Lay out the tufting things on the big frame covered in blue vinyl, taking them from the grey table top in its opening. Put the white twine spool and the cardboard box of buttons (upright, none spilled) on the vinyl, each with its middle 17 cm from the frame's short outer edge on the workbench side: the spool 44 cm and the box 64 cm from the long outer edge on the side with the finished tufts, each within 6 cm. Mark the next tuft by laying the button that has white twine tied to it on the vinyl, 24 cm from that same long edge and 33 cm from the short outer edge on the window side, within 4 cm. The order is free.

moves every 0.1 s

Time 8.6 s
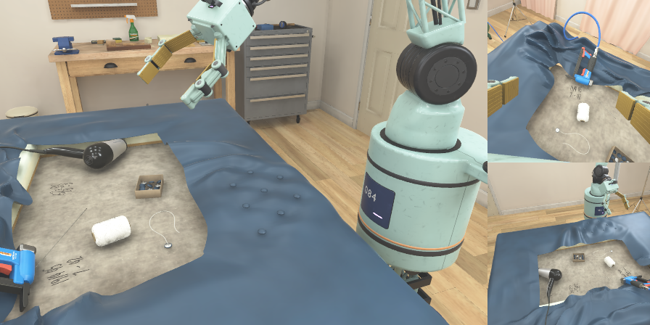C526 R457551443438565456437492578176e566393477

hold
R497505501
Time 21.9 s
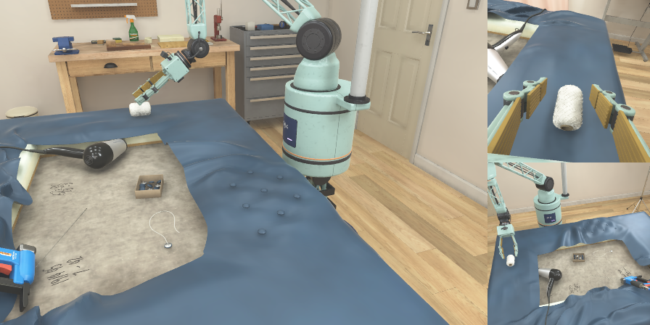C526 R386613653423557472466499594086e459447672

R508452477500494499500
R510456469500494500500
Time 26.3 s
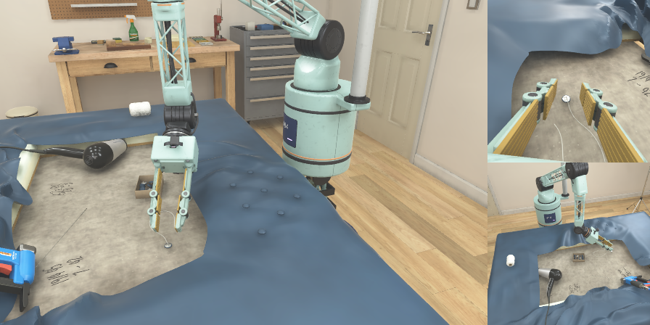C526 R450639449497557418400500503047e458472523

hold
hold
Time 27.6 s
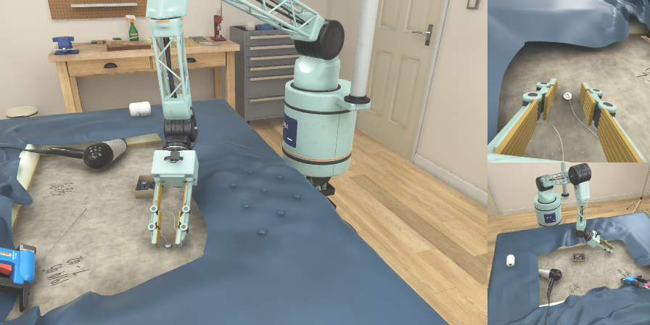C526 R450648445498557418400500503047e457481518

R500502500501500500490
R500502500501500500490
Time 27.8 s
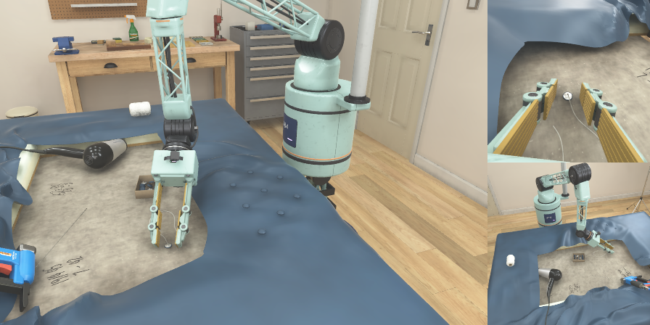C526 R450648445498557418400500503042e457481518

hold
R501502500500500500477
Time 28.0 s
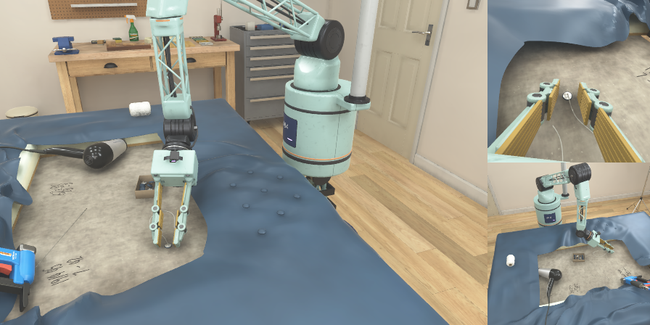C526 R450648445498558418400500503037e457481518

hold
hold
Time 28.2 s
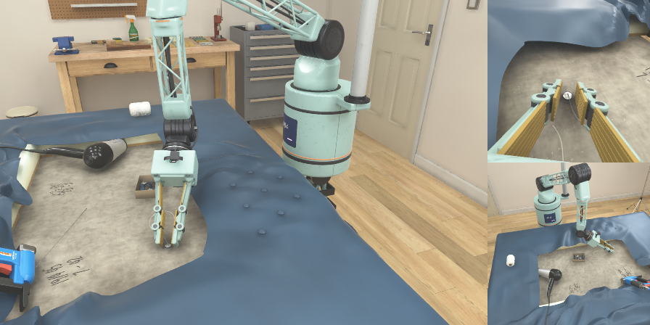C526 R450648445498557418400500503020e457481518

hold
hold
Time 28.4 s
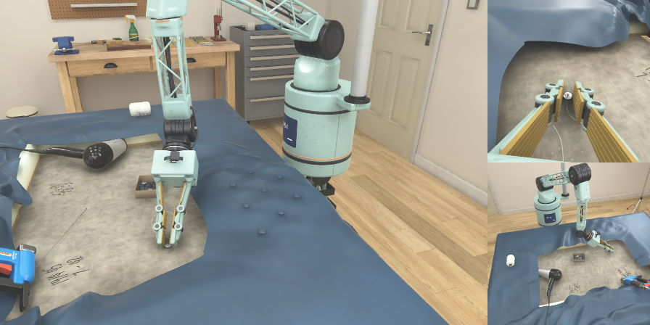C526 R450648445498557418400500503019e457481518

hold
R500501500500500500495
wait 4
R500494500
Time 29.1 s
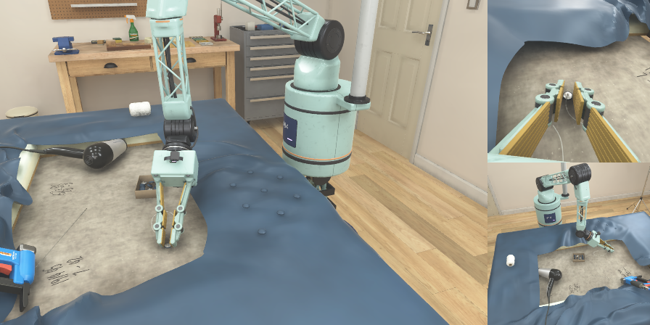C526 R450648445498557418400500503019e457481518

R500486500
R501476500
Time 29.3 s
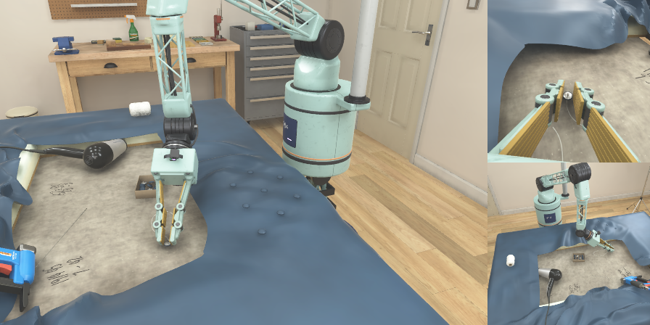C526 R450646445497557418400500503019e457479519

R500469500
R500466500
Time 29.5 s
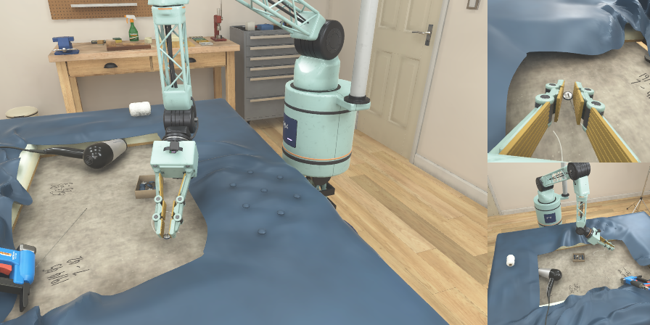C526 R450639445497557418400500503019e460472521

R500468500
R500475499
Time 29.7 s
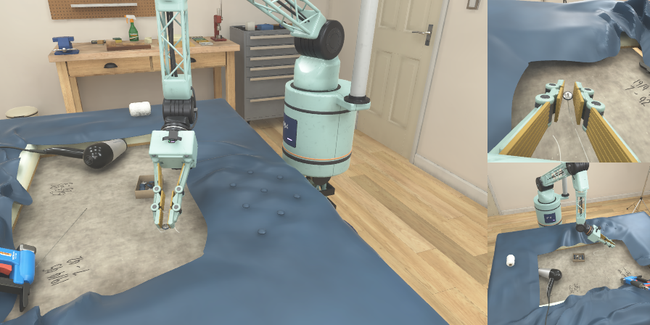C526 R450631446497558418400500503019e463465523

R500483499
R500492499
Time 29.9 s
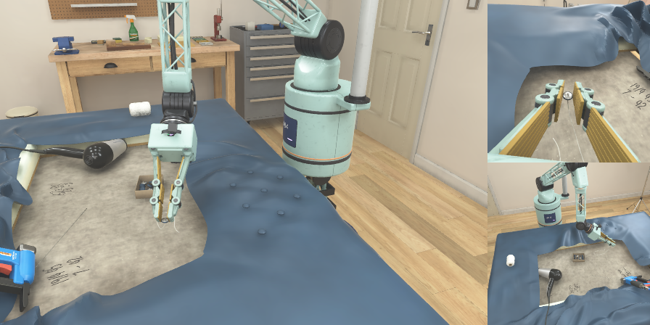C526 R450628445497558418400500503019e465462525

hold
hold
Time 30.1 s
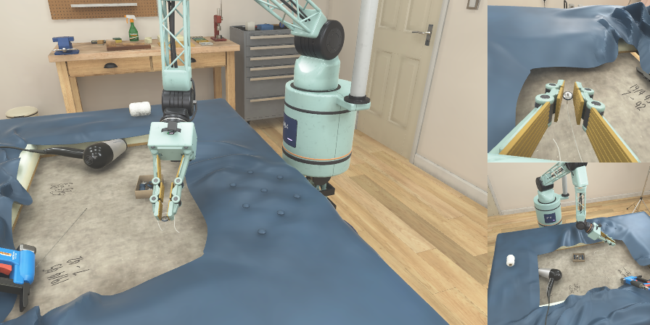C526 R450627445498558418400500503019e465461525

hold
hold
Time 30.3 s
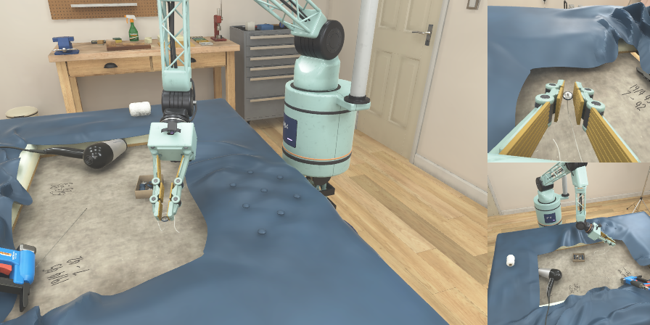C526 R450627445498557418400500503019e465461525

R506495497
R514491492
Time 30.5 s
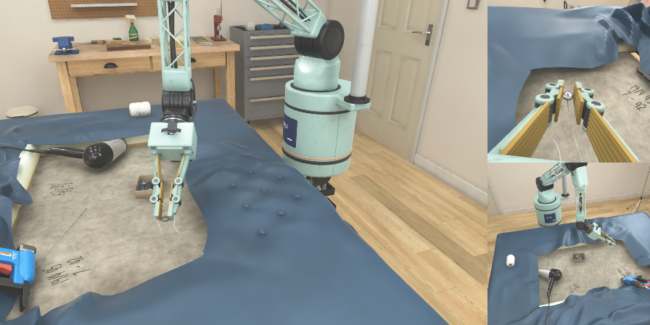C526 R451626445498557418400500503019e466461525

R525490485501499500500
R534492479501498500500
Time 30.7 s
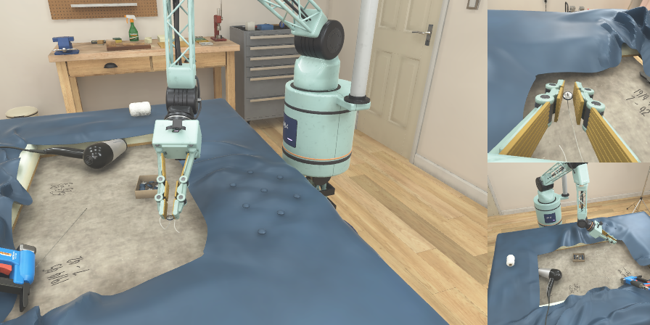C526 R454624443498557418400500503019e470458522

R541493476500497500500
R544493474500497500500
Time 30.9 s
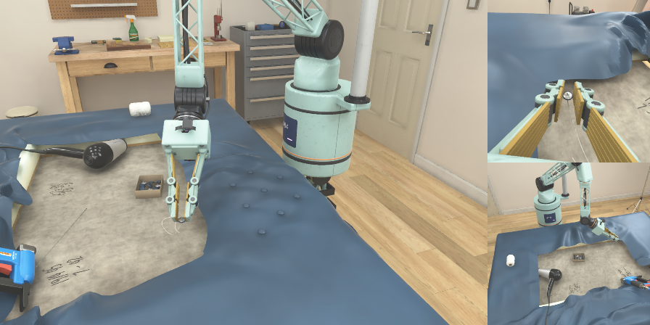C526 R462623438499558419400500501019e476457517

R545493473499497500500
R545494473499497499500
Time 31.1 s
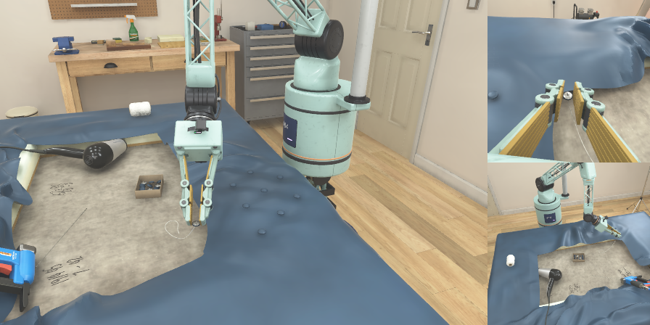C526 R471621432501558418400500499019e484455511

R545495474499496499500
R546496474500496500500
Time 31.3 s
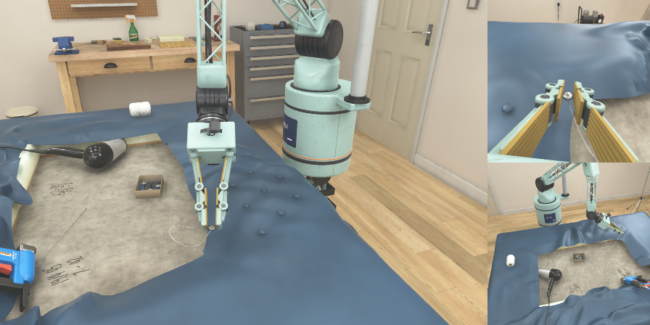C526 R484620424503558418400500496019e491454506

R545497473500497500500
R545499473500497500500
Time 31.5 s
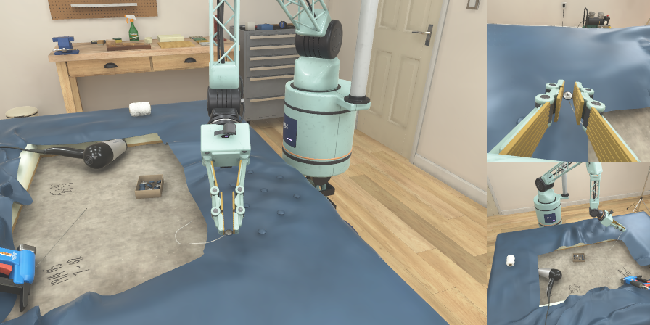C526 R493619418505558419400500494019e499453502

R545501473499497500500
R544504475499497500500
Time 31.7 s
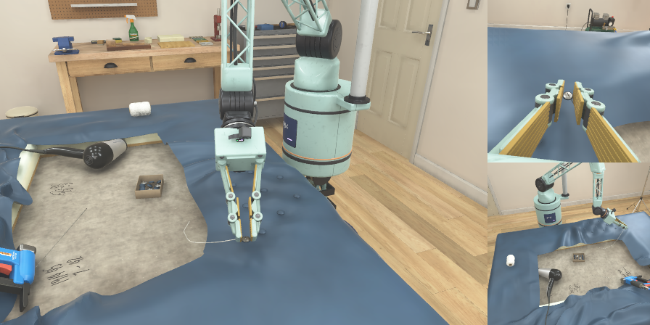C526 R500619414506558419400500492019e506454497

R538509478499497500500
R530513482
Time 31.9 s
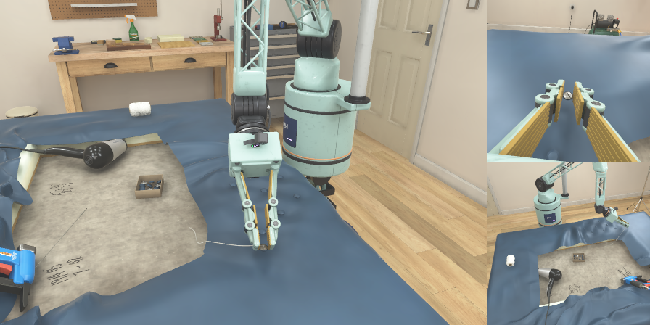C526 R511621407508558419400500490019e513455492

R520514488
R512514493500499499500
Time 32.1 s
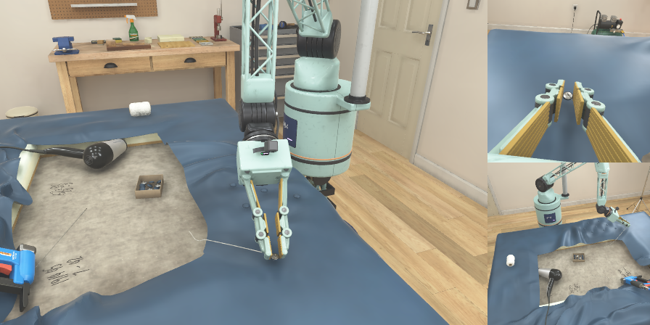C526 R516624404508557419401500489019e516459488

R505512498
R502511499
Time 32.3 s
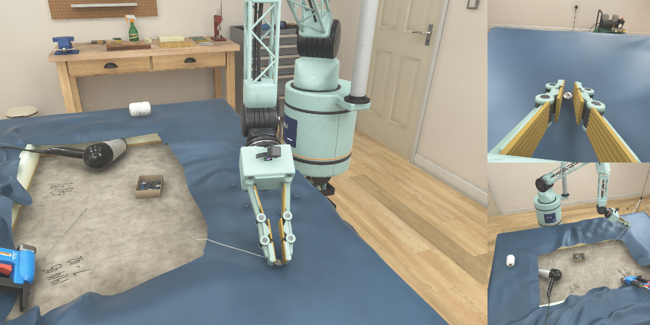C526 R518627403509558419401501489019e516461486

hold
R500502500
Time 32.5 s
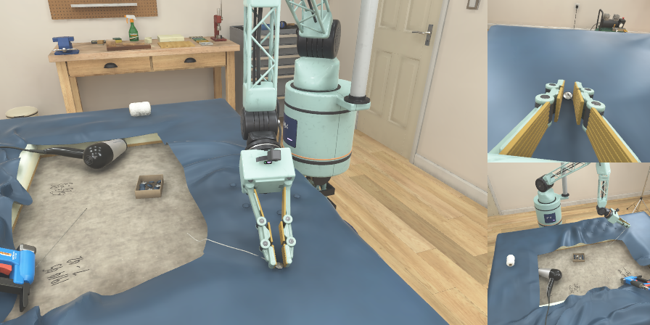C526 R518628403510557419401501489019e516463485

hold
R500500500
hold
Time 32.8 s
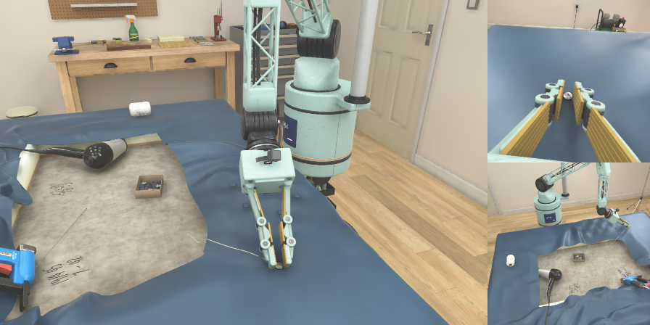C526 R518628403510558419401501489019e516463485

R500500500500501500527
R500500500
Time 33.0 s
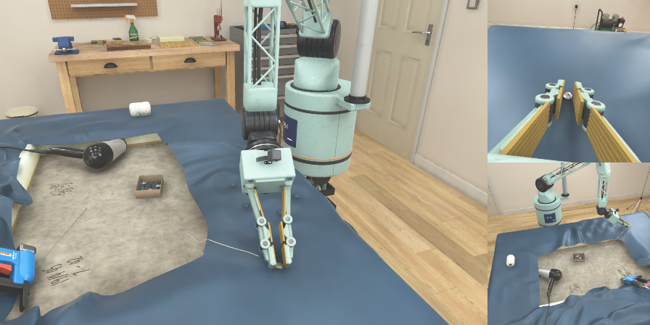C526 R518629403509558419401501489019e516463485

hold
hold
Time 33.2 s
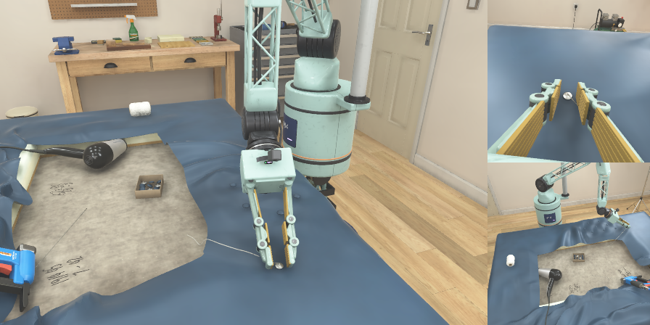C526 R518628403509558419401501490039e516463485

hold
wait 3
R500499500
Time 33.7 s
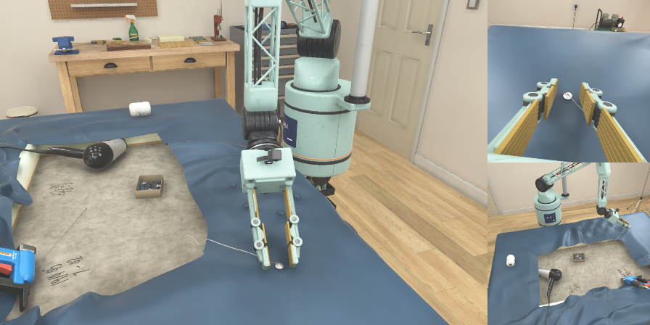C526 R518628403509558419401501490046e516463485

R499491502
R496482505
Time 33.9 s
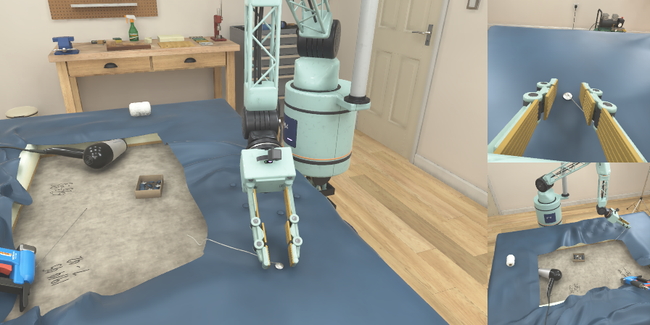C526 R518627403509557419401501490046e516461486

R488474514
R480473523
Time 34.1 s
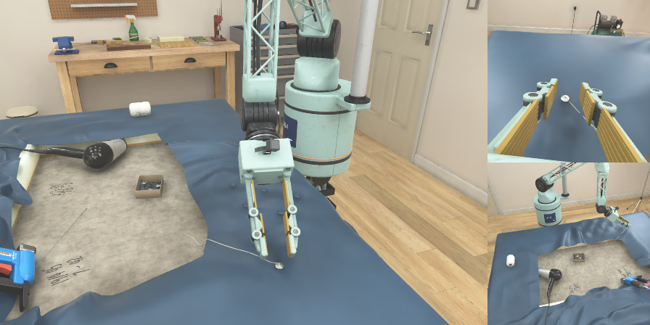C526 R516622406508558419401500490046e515456490

R473475532501499500500
R469481537501499500507
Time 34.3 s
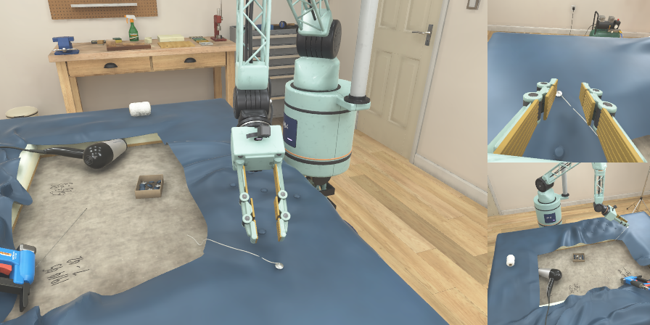C526 R512617411508558419400500490046e511450497

R465487540
R464491541501499500513
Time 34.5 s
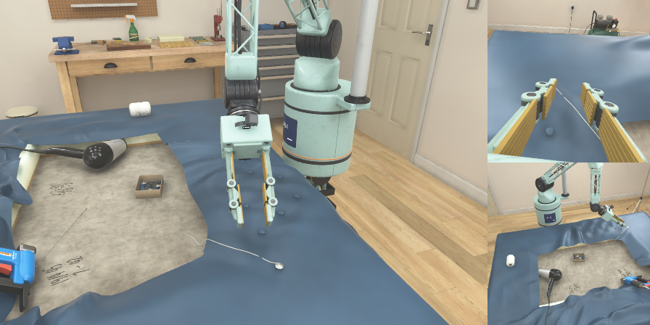C526 R503613421508558419401500490053e505447504

R464495542
R465497542502500500506
